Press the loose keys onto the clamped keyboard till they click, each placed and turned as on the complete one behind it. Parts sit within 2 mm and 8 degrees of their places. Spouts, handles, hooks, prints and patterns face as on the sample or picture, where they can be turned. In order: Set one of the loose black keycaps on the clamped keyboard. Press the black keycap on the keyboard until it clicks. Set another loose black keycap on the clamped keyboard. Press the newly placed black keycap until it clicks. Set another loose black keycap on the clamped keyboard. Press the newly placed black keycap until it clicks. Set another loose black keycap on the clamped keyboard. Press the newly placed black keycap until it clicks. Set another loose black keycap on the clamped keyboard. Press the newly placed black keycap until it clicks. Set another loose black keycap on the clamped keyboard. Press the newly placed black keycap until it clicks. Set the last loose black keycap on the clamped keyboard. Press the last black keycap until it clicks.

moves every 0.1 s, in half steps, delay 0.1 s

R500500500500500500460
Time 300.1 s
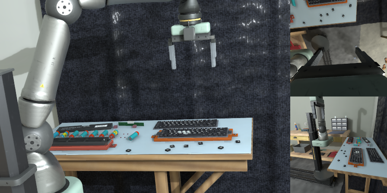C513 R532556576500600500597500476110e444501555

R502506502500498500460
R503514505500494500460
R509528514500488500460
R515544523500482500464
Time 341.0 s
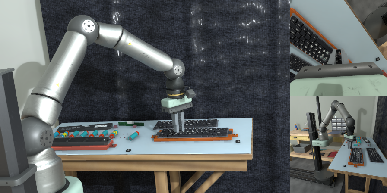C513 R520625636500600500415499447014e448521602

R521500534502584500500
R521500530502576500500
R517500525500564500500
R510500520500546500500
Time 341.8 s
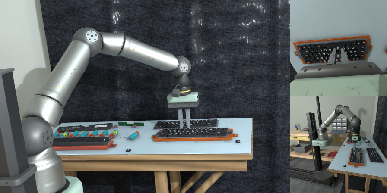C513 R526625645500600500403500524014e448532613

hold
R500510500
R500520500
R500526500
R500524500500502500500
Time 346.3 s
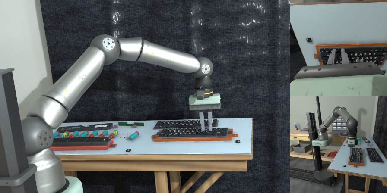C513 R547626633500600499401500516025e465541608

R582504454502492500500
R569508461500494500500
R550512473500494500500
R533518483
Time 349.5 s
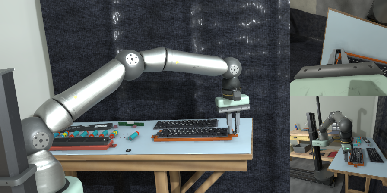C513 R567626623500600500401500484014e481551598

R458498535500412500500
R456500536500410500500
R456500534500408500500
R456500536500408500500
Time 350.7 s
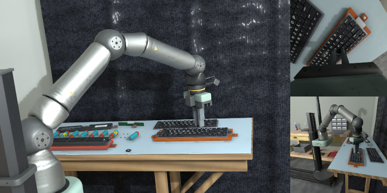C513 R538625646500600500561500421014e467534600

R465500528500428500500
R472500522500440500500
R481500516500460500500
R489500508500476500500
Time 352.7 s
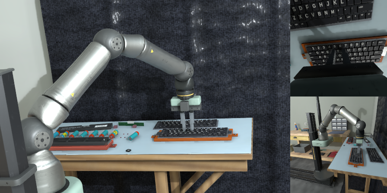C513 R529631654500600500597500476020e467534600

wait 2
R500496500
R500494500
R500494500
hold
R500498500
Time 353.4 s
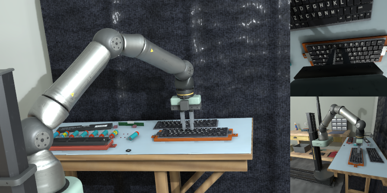C513 R529630654500600500597500476020e467534600

R500500500500500500480
R500500500
hold
hold
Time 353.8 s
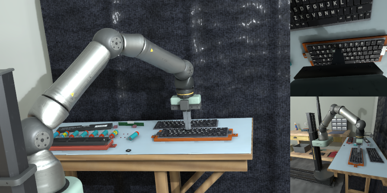C513 R529630654500600500597500476000e466534600

hold
R500504500
R500510500
R500516500
R500520500
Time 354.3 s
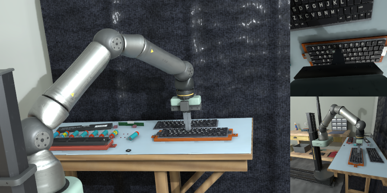C513 R529631654500600500597500476000e467534600

R500530500
R500540500
R500542500
hold
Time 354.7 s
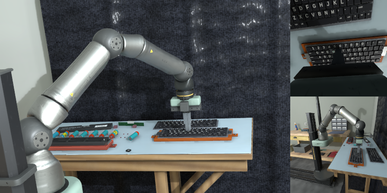C513 R529631654501600501597499476000e467534600

hold
R500520500
R500502500
R498494498498498500500
R493488495500496500500
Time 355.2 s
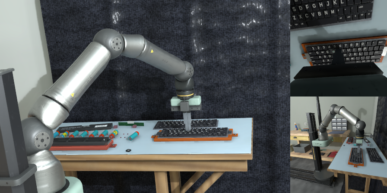C513 R529631654500600500597500476000e467534600

R479480488500486500500
R463478481500476500525
R441484470500464500500
R422494461500452500500
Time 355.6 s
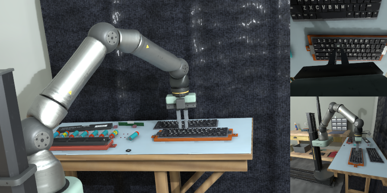C513 R523627651500600500599500489025e464529597

R408498452500442500500
R399498448500436500500
R395500446500434500500
R395500446498434502500
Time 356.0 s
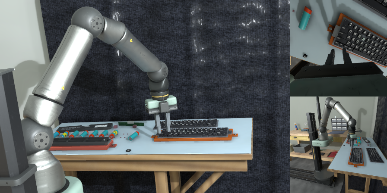C513 R502626640501600501594499534025e454515587

R399502448498436502500
R404506451498440500500
R417512456498448500500
R433518465500458502500
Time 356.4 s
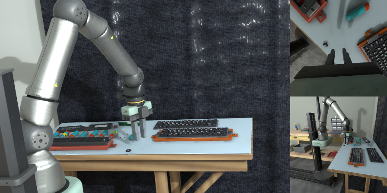C513 R480627629501600500568500573025e444506577

R454524477500472502500
R472526485498484500500
R489524494498492500500
R498520498
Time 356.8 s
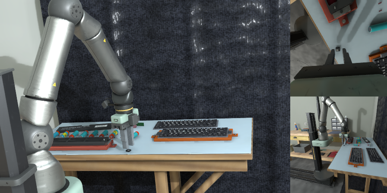C513 R471632624500600500553500585025e441504575

R500514500
R500508500
R500504500
hold
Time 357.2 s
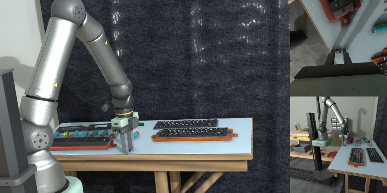C513 R471635624500600500552500585025e443505576

hold
hold
R500500502500500500487
hold
R500500500
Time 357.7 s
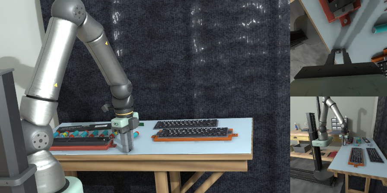C513 R471635624500600500552500585014e443505576

hold
R500500500500500500497
R500500500
R500496500
R500490500
R502480502502504500500
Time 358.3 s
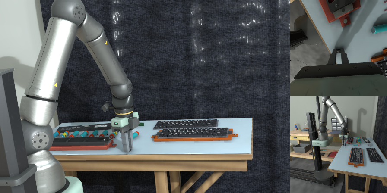C513 R471634624500600500552500585014e443505576

R507468505502512500500
R516462509500524500500
R526464515498540500500
R537476521500556500500
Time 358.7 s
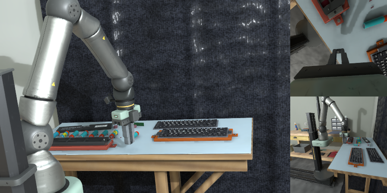C513 R474627626500600500564500577014e440503574

R547488527500570500500
R553496530500580500500
R556500533500586500500
R556500533500588500500
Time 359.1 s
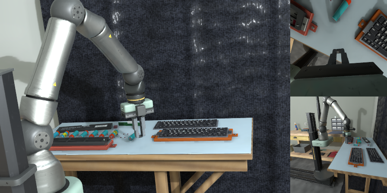C513 R484625632500600500595500532014e442505578

R558500533500588500500
R558500533500586500500
R556502531500586500500
R556500531500588498500
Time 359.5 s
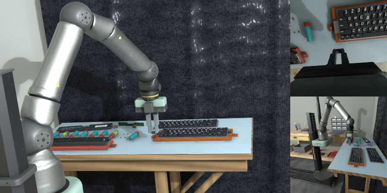C513 R497625639499600500594501467014e446511587

R556500533500588498500
R556500533502586500500
R556500533502586500500
R556500531500586500500
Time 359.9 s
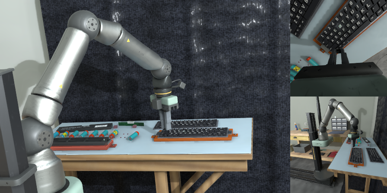C513 R509625646500600500554500416014e450518596

R554502534500584500500
R551500528500576498500
R542500524500564498500
R530500518500548500500
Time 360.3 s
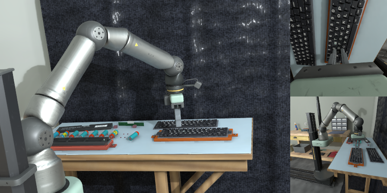C513 R521625653500600500497500400014e453527605

R520502510502530500500
R509500504502516500500
hold
hold
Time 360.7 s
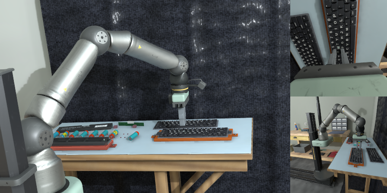C513 R524625655500600500476500403014e455531608

R500500500
hold
R502506500
R502516500
R500522500
R500524500
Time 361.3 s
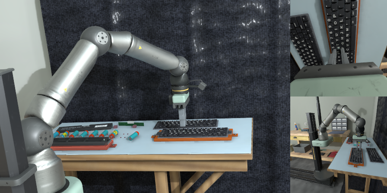C513 R525626655500600500476500403014e456532608

R500520500
R500514500
R500506500
hold
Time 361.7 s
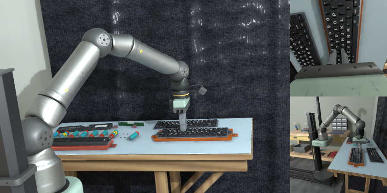C513 R524630655500600500476500403014e457533609

R500500500500502500506
hold
hold
hold
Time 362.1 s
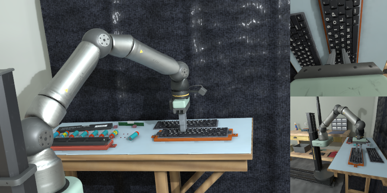C513 R524631655500600500476500403020e457534609

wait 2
R500496500
R500494500
R500494500
R500496500
hold
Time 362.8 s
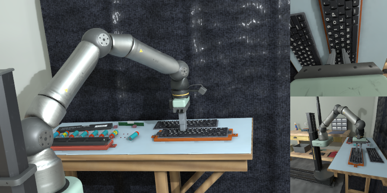C513 R524630655500600500476500403020e456533609

R502500500500500500480
hold
R500500500
hold
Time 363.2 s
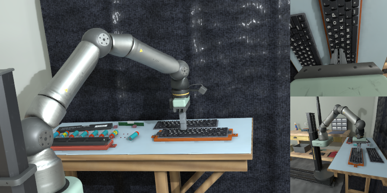C513 R525630655500600500476500403000e457533609

hold
R500504500
R500510500
R500516500
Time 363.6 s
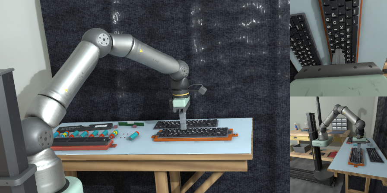C513 R525630655500600500476500403000e456533609

R500520500
R500532500
R500540500
R500542500
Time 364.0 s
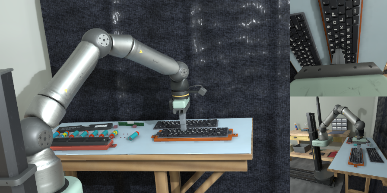C513 R524631655500600501476501403000e457534609

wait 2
R500520500
R500500500
R500486498
R499470494
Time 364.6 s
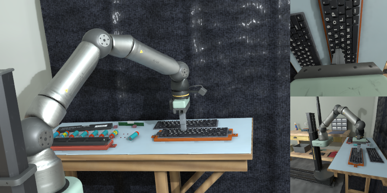C513 R524631655500600500476500403000e457534609

R495444478
R492428461500498500540
R487426448500498500540
R486440444498500500540
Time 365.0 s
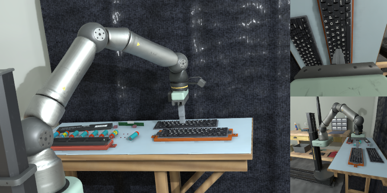C513 R523620650500600500476500403007e453527604

R489462455498502500540
R492484473500500500533
R498498488
R499500496
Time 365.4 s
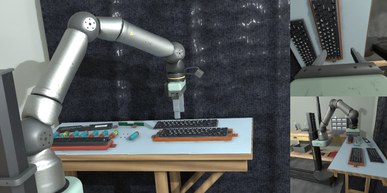C513 R521611641500600500476500403080e449518597

hold
R500500500
hold
hold
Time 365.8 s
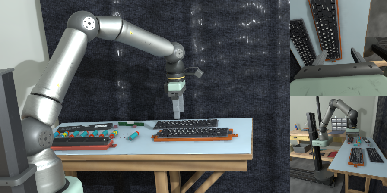C513 R521611640500600500476500403080e449518597

hold
hold
hold
hold
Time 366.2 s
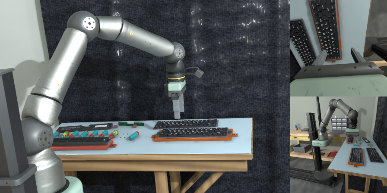C513 R521611640500600500476500403080e449518597

done
